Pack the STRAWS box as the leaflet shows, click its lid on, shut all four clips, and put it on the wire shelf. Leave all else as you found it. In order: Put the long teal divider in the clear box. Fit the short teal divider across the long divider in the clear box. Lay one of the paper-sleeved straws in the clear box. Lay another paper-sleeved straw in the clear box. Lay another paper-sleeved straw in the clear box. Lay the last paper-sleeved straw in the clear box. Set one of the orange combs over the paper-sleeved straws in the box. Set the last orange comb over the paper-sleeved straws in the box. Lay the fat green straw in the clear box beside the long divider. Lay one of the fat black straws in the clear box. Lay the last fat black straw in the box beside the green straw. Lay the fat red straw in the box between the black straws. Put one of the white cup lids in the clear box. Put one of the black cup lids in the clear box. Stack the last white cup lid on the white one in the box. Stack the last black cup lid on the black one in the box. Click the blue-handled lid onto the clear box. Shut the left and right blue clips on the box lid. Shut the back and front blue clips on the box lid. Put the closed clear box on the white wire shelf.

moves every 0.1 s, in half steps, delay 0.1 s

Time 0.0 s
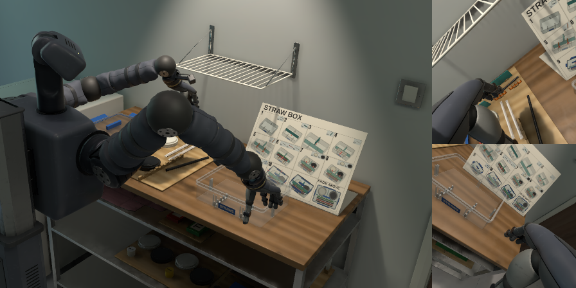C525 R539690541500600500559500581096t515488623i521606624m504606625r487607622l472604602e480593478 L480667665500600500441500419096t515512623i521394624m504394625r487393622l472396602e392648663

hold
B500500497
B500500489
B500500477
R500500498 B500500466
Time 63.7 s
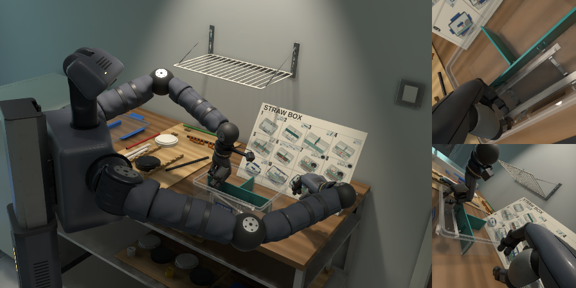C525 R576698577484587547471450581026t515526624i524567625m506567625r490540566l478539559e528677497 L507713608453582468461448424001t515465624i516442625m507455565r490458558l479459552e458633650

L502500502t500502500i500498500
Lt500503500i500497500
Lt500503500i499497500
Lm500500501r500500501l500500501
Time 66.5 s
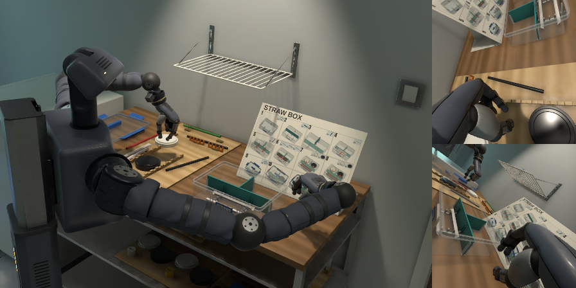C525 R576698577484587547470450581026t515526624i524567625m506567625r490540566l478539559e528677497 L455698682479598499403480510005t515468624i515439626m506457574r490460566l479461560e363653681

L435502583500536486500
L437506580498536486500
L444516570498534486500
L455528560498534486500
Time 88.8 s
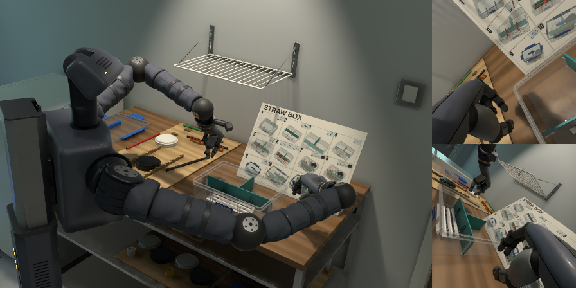C525 R576698577484587547471450581026t515526624i524567625m506567625r490540566l478539559e528677497 L503698649484599498446489416007t515469624i515437626m507456575r490460566l478461560e431630673

L479500602507502491500e430512537
L479500602505500492500e430514533
L477498602505500492500e433516527
L477498602507502493500e435518523
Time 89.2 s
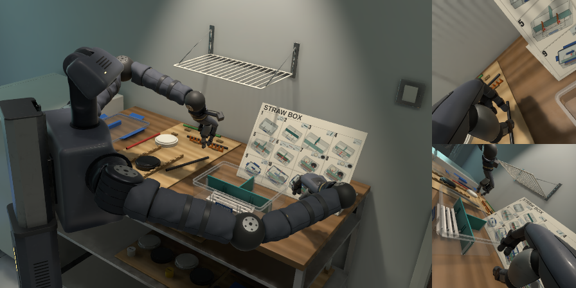C525 R576698577484587547471450581026t515526624i524567625m506567625r490540566l478539559e528677497 L499698672490600502445496417007t515469624i515437626m507456575r490460566l478461560e416633680

L479498602507502491500e438520519
L479500602505502490500e442520516
L477500602505502490500
L477498600505502492500
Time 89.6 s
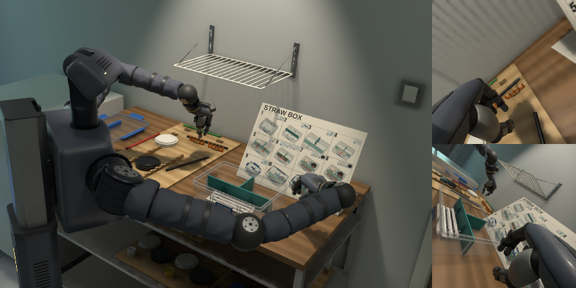C525 R576698577484587547470450581026t515526624i524567625m506567625r490540566l478539559e528677497 L495698695497600506444503418007t515469624i515437626m507456575r490460566l478461560e402638684

L477502600507500493500
L479510600507500491500e463520506
L480524594505502490500e471520505
L484546575494502497500e492518503
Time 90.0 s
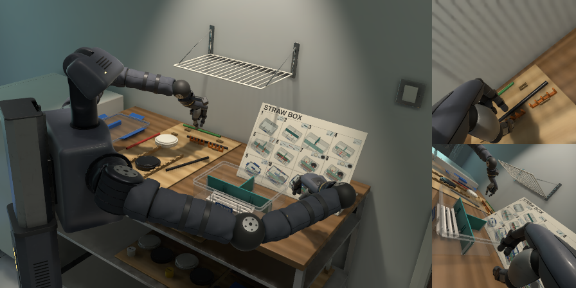C525 R576698577484587547470450581026t515526624i524567625m506567625r490540566l478539559e528677497 L491700717503600509443509418007t515469624i515437626m507456575r490460566l478461560e395642686

L490564551485500504500
L499558526487500507500
L501540508494500503500
L500518500
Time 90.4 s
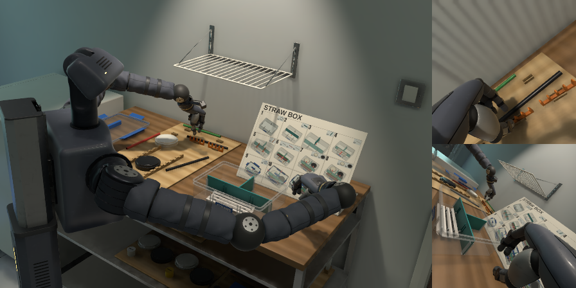C525 R577698577484587547471450582026t515526624i524567625m506567625r490540566l478539559e528677497 L489713724499600500443500418007t515469624i515437626m507456575r490460566l478461560e398646686

L498504500
L498500500500500500500
hold
L500502500
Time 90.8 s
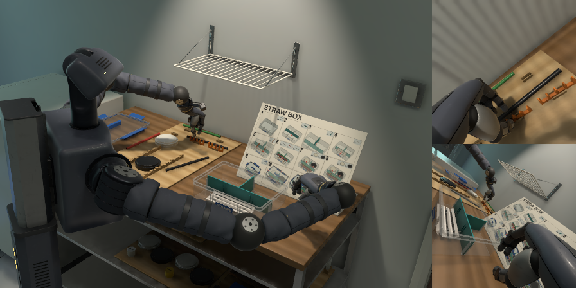C525 R576698577484587547470450581026t515526624i524567625m506567625r490540566l478539559e528677497 L489713724500600500443500418007t515469624i515437626m507456575r490460566l478461560e398646686

L500512500500498500500
L500524500500496500500
L502528500
L502524500
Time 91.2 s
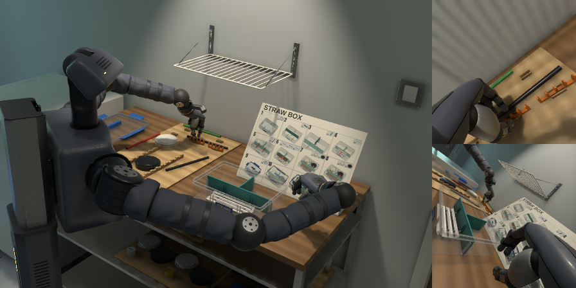C525 R576698577484587547470450581026t515526624i524567625m506567625r490540566l478539559e528677497 L489717724500600500444500417007t515469624i515437626m507456575r490460566l478461560e399648686

L500514498
hold
hold
Lt500497500i501505500
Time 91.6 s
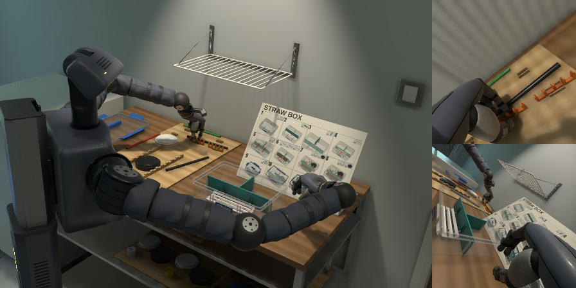C525 R576698577484587547470450581026t515526624i524567625m506567625r490540566l478539559e528677497 L489719724500600500444500417007t515469624i515437626m507456575r490460566l478461560e399649687

Lt500496500i501506500
Li501506500
Lt500496500i501506499
Lt499496500i500506499
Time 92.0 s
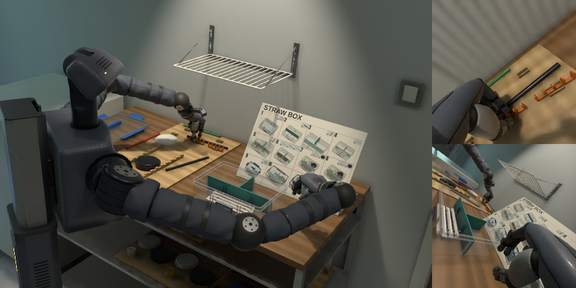C525 R576698577484587547470450581026t515526624i524567625m506567625r490540566l478539559e528677497 L489719724500600500444500417000t515465624i517444626m507456575r490460566l478461560e399649687

Lt500496500i500505499
Lt500499499i500502499
Lt501495498i501506498m500500498r500500499l501500499
Lt501491496i502510496m500500497r500500497l501500497
